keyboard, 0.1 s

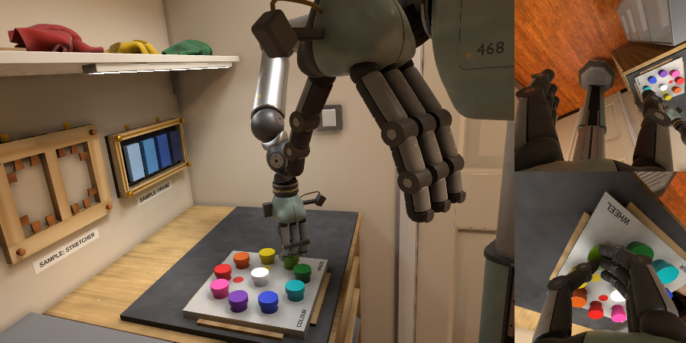R 40 418 775, -1 100 0, 32 1 -95, 0, tips 0 -11 144, 23 7 145, 0 7 145, -23 6 146. L 76 92 300, 0 100 0, -60 0 80, 126, tips 0 76 145, 23 -74 147, 0 -74 147, -23 -74 147. Base. Camera 1357, -3 27 96, 100 9 0

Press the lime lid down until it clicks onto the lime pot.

R> a2 r8 index 0 -1 0
